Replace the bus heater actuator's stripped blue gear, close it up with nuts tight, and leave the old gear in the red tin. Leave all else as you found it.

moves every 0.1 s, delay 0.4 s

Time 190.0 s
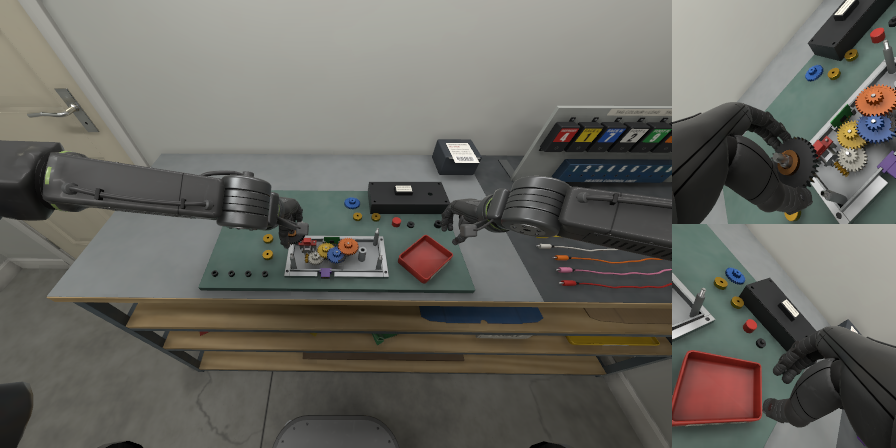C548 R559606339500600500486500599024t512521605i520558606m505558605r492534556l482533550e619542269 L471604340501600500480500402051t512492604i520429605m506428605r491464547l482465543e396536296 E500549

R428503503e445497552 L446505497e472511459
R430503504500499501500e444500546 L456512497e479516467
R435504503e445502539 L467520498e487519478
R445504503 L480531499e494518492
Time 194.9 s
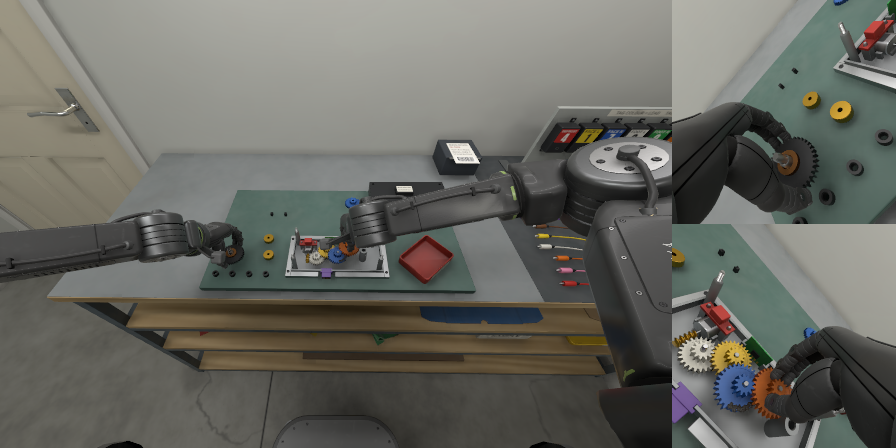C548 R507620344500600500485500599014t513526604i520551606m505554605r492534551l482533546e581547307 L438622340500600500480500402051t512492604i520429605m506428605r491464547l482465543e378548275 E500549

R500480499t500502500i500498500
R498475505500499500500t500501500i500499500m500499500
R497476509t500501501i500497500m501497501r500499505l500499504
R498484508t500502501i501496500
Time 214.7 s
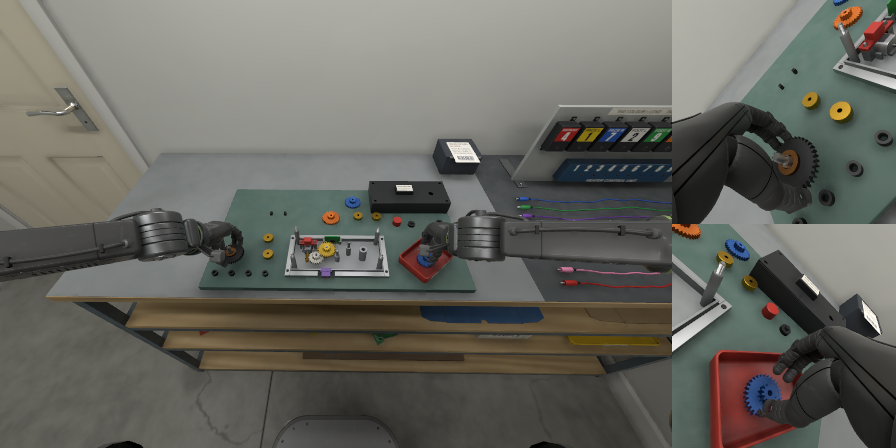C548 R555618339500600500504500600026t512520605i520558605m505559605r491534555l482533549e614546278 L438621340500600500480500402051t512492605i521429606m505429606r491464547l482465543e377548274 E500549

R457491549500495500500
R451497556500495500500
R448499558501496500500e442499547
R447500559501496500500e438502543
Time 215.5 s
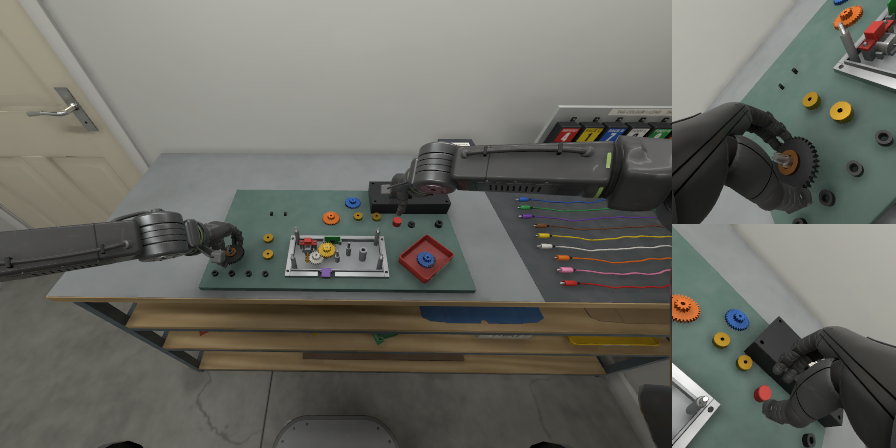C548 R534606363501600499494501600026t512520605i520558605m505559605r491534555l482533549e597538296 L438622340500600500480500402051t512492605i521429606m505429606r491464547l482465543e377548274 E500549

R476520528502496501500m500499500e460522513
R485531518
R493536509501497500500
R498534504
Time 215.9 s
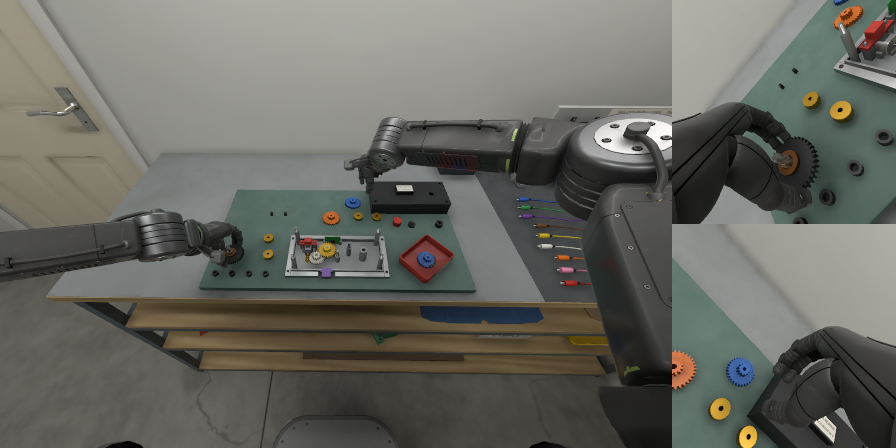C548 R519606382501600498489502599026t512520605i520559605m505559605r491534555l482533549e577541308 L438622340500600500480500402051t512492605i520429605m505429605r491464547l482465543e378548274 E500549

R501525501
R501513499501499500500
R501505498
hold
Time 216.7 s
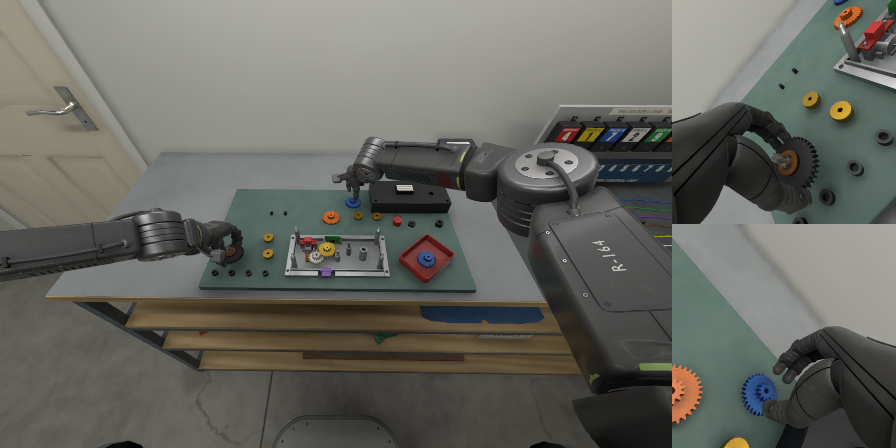C548 R513620389501600500484500599026t512520605i520559605m505558605r491534555l482533549e564552312 L438621340500600500480500402051t512492605i520429605m505429605r491464547l482465543e378548274 E500549

R502499498
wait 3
R500508501
R500516503
R500520503
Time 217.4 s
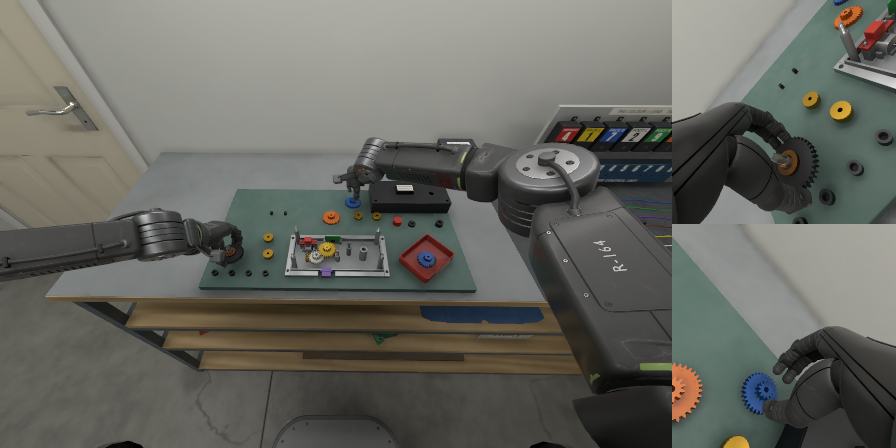C548 R513620389501600500484500599026t512520605i520559605m505558605r491534555l482533549e565552311 L438621340500600500480500402051t512492605i520429605m505429605r491464547l482465543e378548274 E500549

R501518501
hold
R501505499
hold
Rt501503500i500498500m500497500l501499501
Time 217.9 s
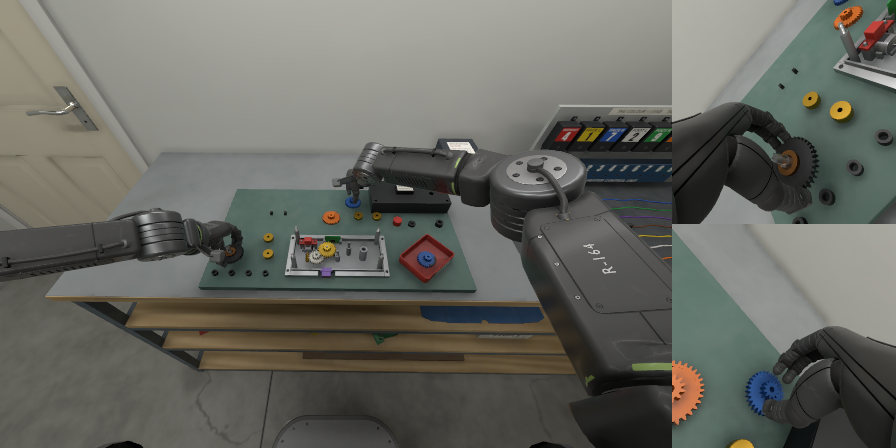C548 R513625390501600499484501599026t512520605i520559605m505558605r491534555l482533549e562556312 L438621340500600500480500402051t512492605i520429605m505429605r491464547l482465543e378548274 E500549

Rt501505500i500496500m500495500 Lt502488499
Rt500505500
Rt500505500i500496500m500495500
Rt500505500i500496500m500501500
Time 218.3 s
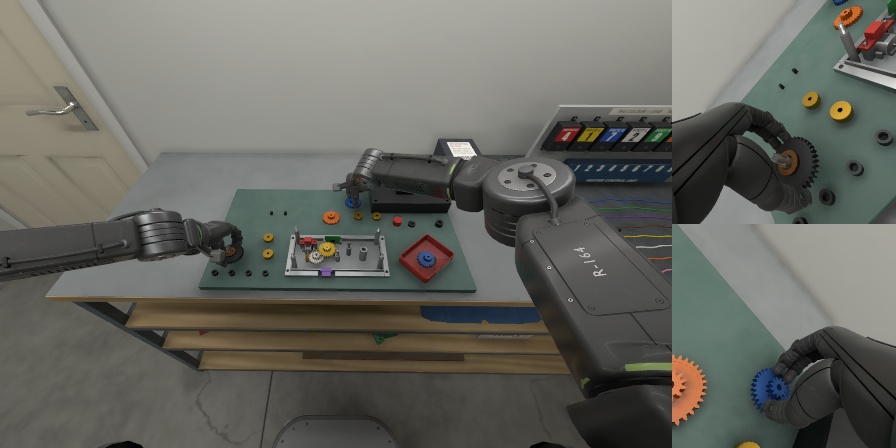C548 R513627390501600500484500599025t512520605i520559605m505558605r491534555l482533549e562557312 L438621340500600500480500402051t512492605i520429605m505429605r491464547l482465543e378548274 E500549

Rt500505500i500496500
Rt500501499i499500500m500499499
Rt500506498i499498499m500495499r500500499l500500499
Rr500500497l500500498
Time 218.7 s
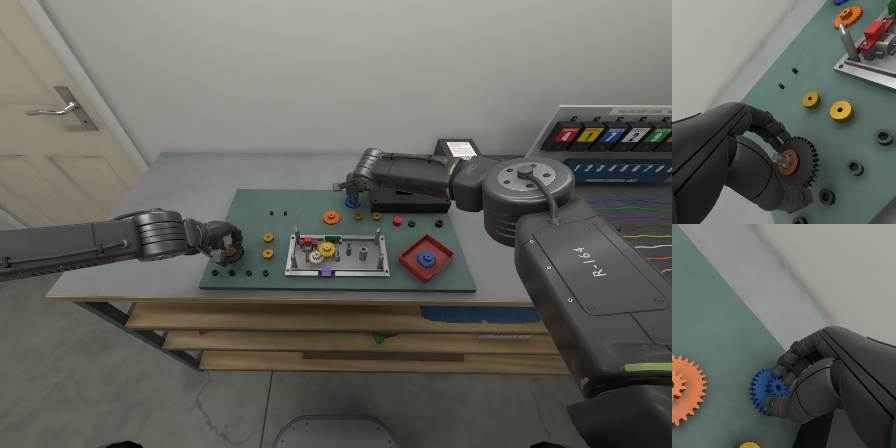C548 R513627390501600500484500599017t513524605i520554605m505553605r491534555l482533550e562557312 L438621340500600500480500402051t513492605i520429605m505429605r491464547l482465543e378548274 E500549

Rm500497499
Rl501500498
Rr500500498l501501498
hold
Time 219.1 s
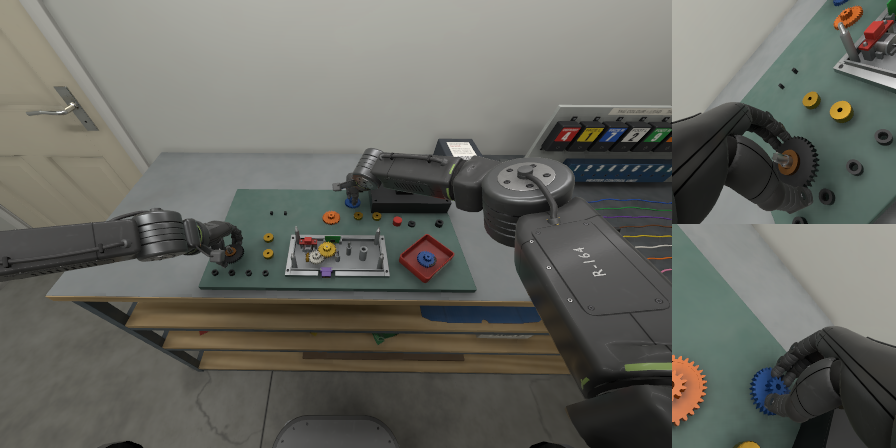C548 R513627390501600500484500599014t513526604i520553605m505553605r491534555l482533550e562557312 L438621340500600500480500402051t513492605i520429605m505429605r491464547l482465543e378548274 E500549

Lt500489499
hold
R501498498
R501494498
R501489499
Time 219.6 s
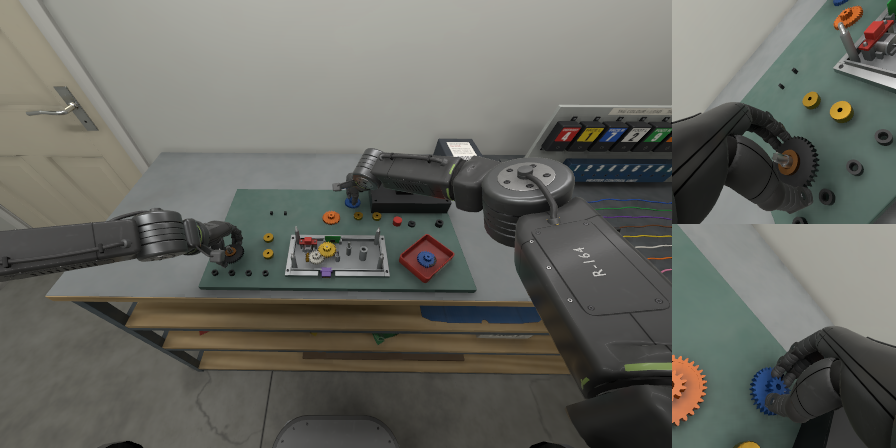C548 R513627390501600500484500599014t513526604i520553605m505553605r492534551l483533547e562557312 L438621340500600500480500402051t513492605i520429605m505429605r491464547l482465543e378548274 E500549

R501483499
R500474499r500501499l500500499e501484501
R500463498
R500456495
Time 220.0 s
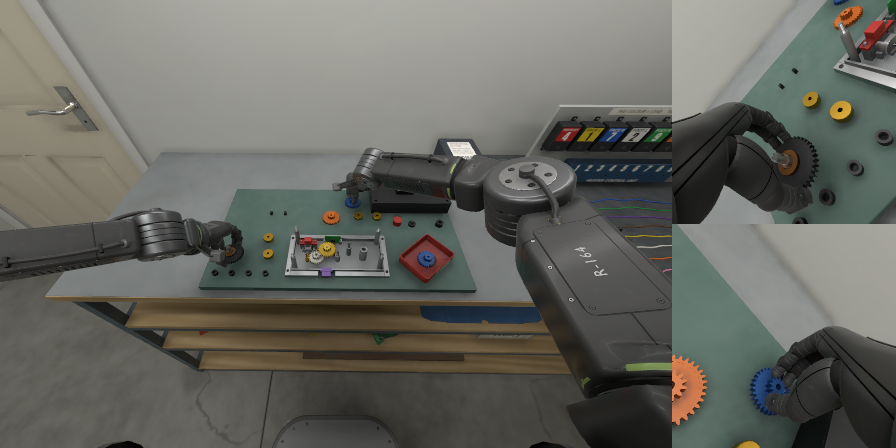C548 R513627390501600500484500599014t513526604i520553605m505553605r492534551l483534547e562557312 L438621340500600500480500402051t512492604i520429605m505429605r491464547l482465543e378548274 E500549

R499454489
R497461478
R494473465500501500500
R491484454e518479494
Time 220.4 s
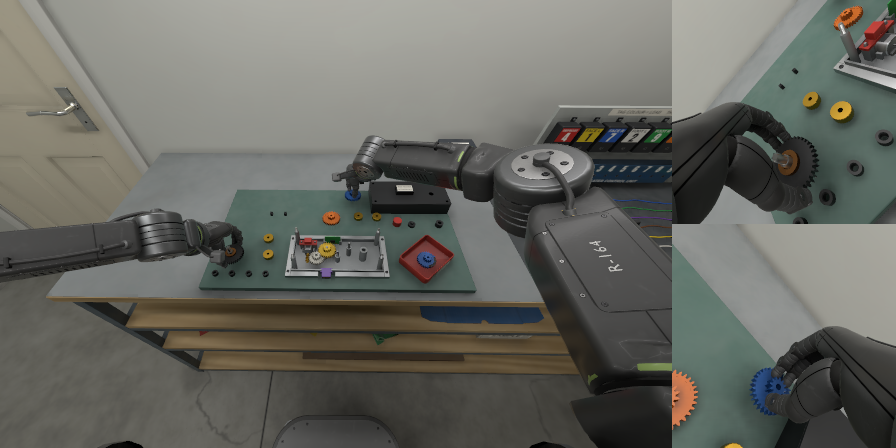C548 R513616390501600500484500599014t513526604i520553605m505553605r492535550l482534546e564550311 L438622340500600500480500402051t512492604i520429605m505429605r491464547l482465543e378548274 E500549

R489492447e516482494
R488497442e515486494
R488500440e512490495
R488500440e508491496
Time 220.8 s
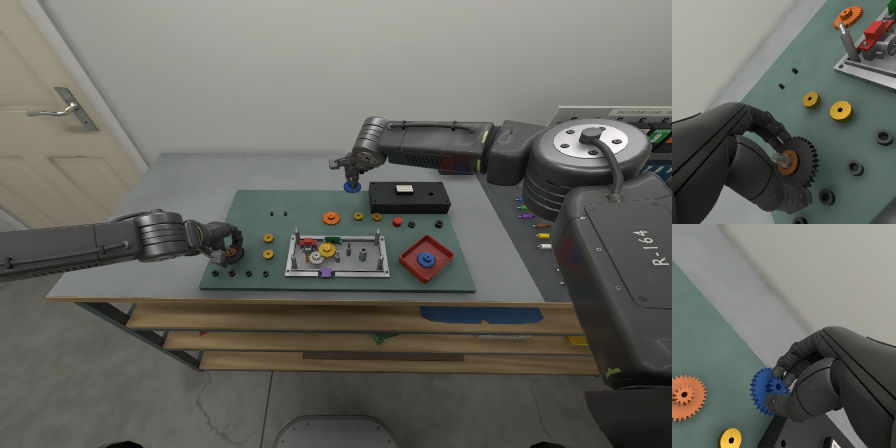C548 R511606382501600500485500599014t513526604i520553605m505553605r492535550l482534546e569544310 L438622340500600500480500402051t512492604i520429605m505429605r491464547l482465543e378548274 E500549

R487500440499500501500e505493497
R488502443e503495498
R489505447
R491511457
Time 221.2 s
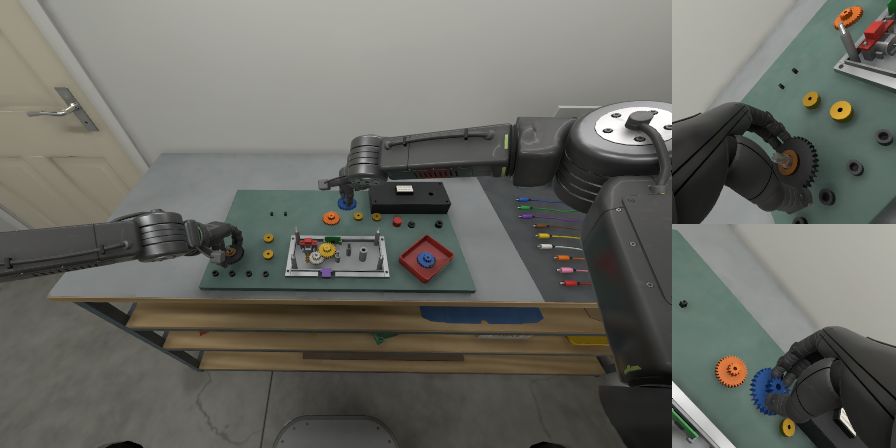C548 R506605364501600501485499599014t513526604i520553605m505553605r492535550l482534546e575538308 L438622340500600500480500402051t512492604i520429605m505429605r491464547l482465543e378548274 E500549

R494517468
R496521479
R499522488
R500518494
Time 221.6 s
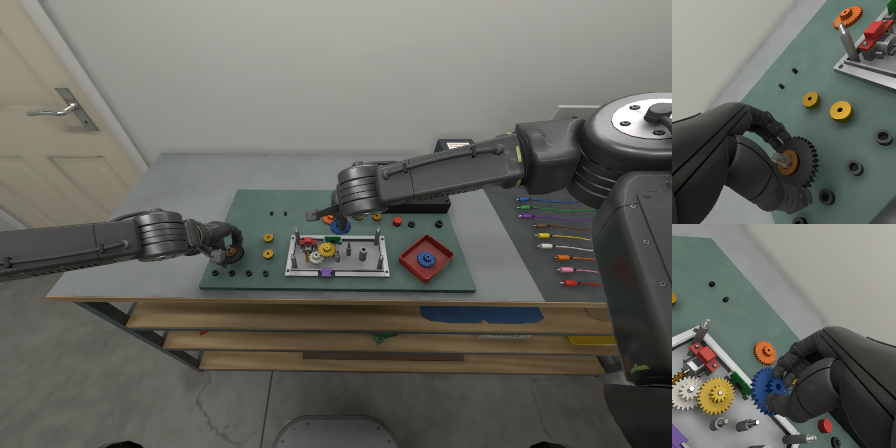C548 R502606346500600501485499599014t513526604i520553605m505553605r492535550l482534546e576536307 L438621340500600500480500402051t512492604i520429605m505429605r491464547l482465543e378548274 E500549

hold
R500504498500501500500
hold
hold
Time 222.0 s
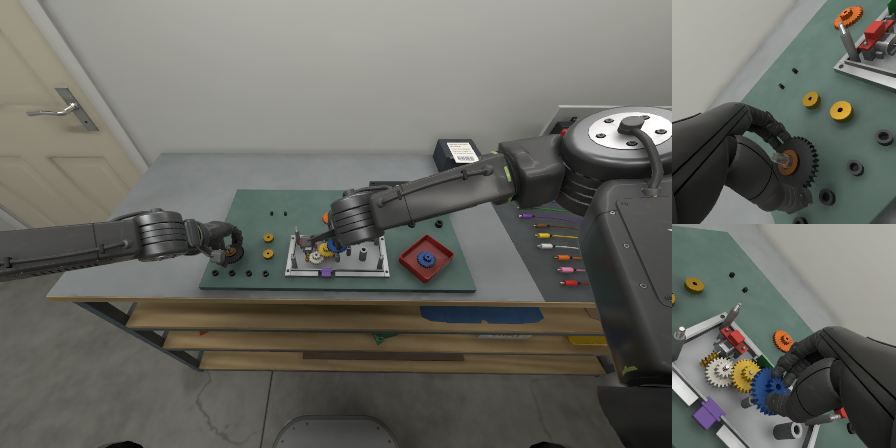C548 R500613339500600500485500599014t513526604i520553605m505553605r492535550l482534546e575541308 L438621340500600500480500402051t512492604i520429605m505429605r491464547l482465543e378548274 E500549

hold
hold
R502501499
R503502499
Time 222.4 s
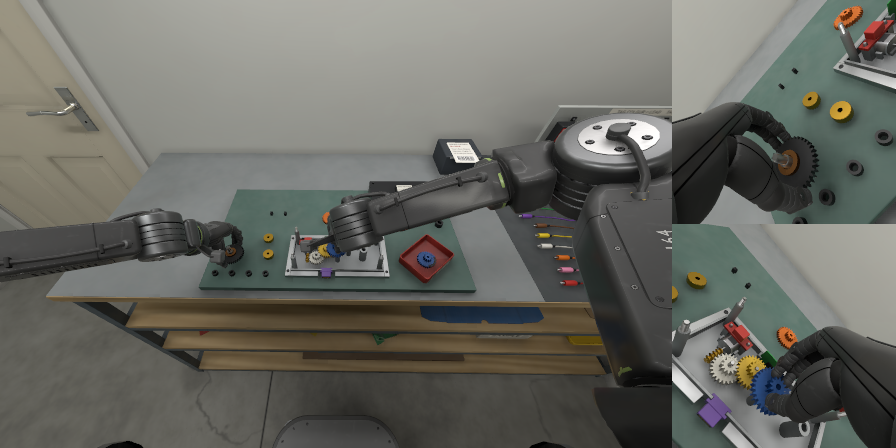C548 R500615339500600500486500599014t513526604i520553605m505553605r492535550l482534546e574542309 L438621340500600500480500402051t512492604i520429605m505429605r491464547l482465543e378548274 E500549

R503503499
R502504499e500499500 Lt499489499m501504500
R502504499
R501503499
R501503499
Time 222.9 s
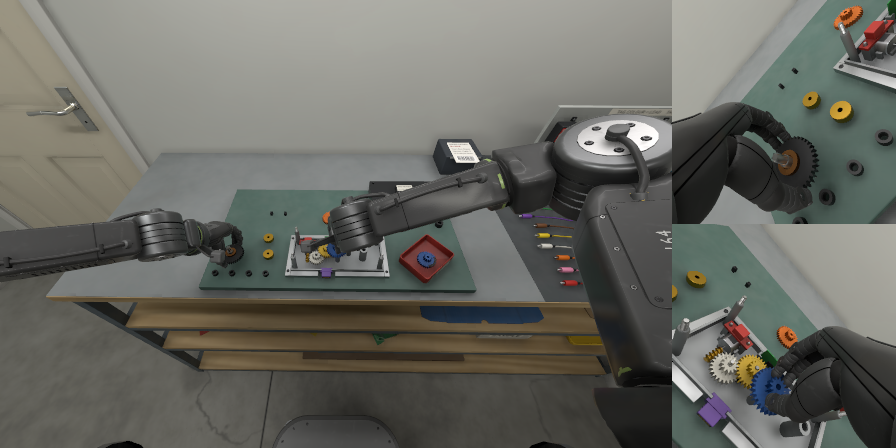C548 R501615339500600500486500599014t513526604i520553605m505553605r492535550l482534546e574542309 L438621340500600500480500402051t512492604i520429605m505429605r491464547l482465543e378548274 E500549

R501504499
R501504499 Lt502489499
R501504499
R501504499
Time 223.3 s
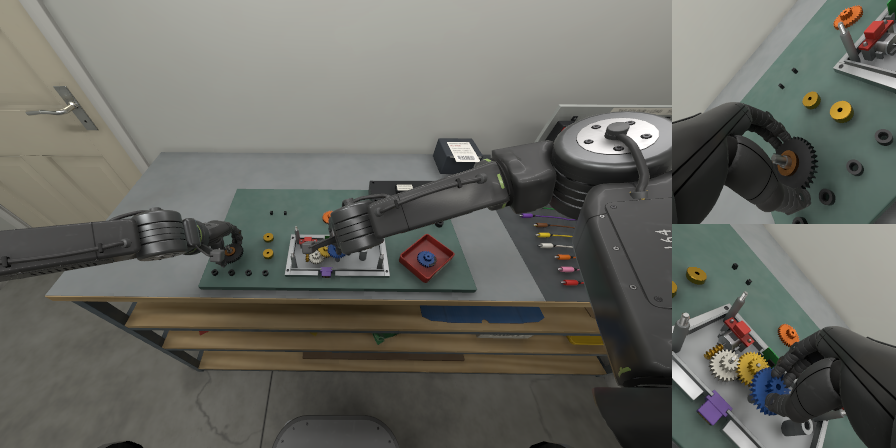C548 R501616339500600500486500599014t513526604i520553605m505553605r492535550l482534546e574541309 L438621340500600500480500402051t511492604i520429605m506428606r491464547l482465543e378548274 E500549

R501504499500499500500
R501504499500497500500
R501503499500494500500
R501502499501492500500
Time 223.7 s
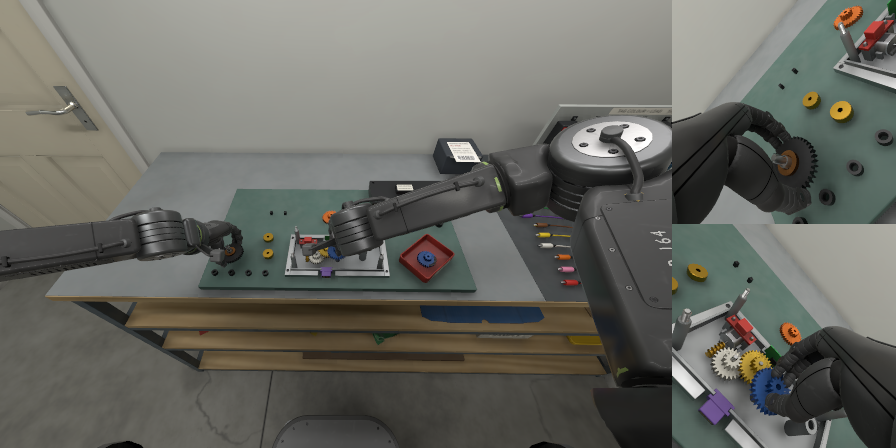C548 R501617339500600500486500599014t513526604i520553605m505553605r492535550l482534546e574542309 L438621340500600500480500402051t512492604i520429605m506428606r491464547l482465543e378548274 E500549

R501501498501492500500
R501501498500497500500
R501501499500503501500
R501502499500507501500t500504499m500496499 Lt502489500m500505499
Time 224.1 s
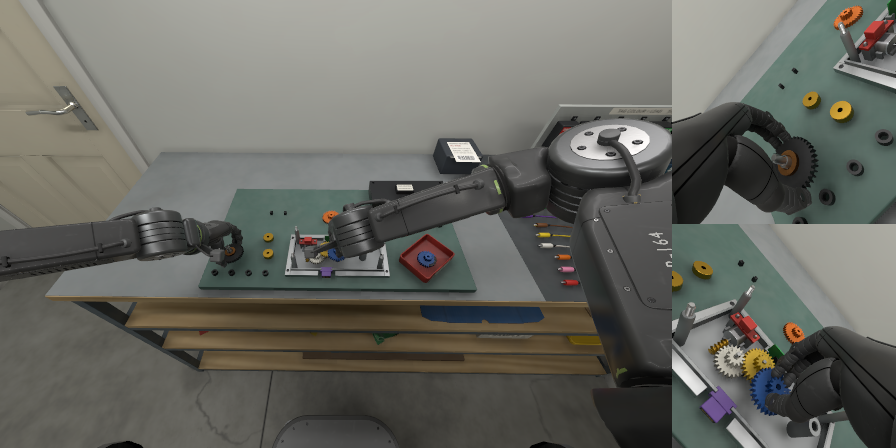C548 R501619339500600500482500598014t513526604i520553605m505553605r492535550l482534546e574543309 L438621340500600500480500402051t512492604i520429605m506428606r491464547l482465543e378548274 E500549

R501502499500508500500
R501502499500506500500
R501502499
hold
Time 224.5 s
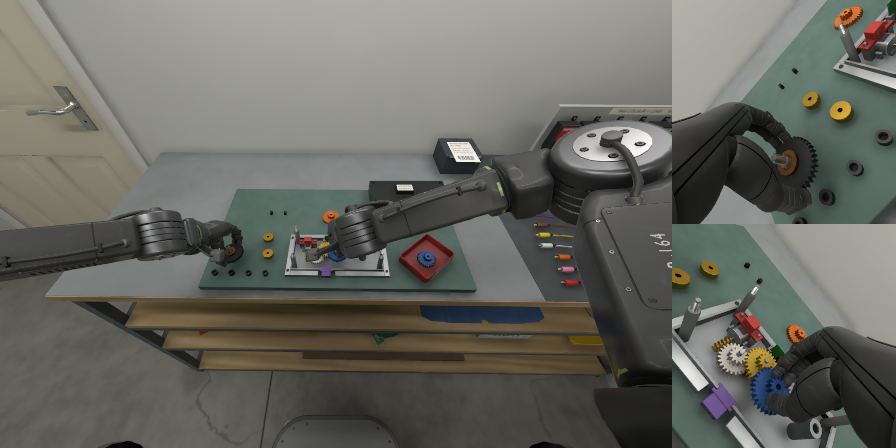C548 R501620339500600500481500598014t513526604i520553605m505553605r492535550l482534546e575544309 L438621340500600500480500402051t512492604i520429605m506428605r491464547l482465543e378548274 E500549

hold
hold
hold
hold
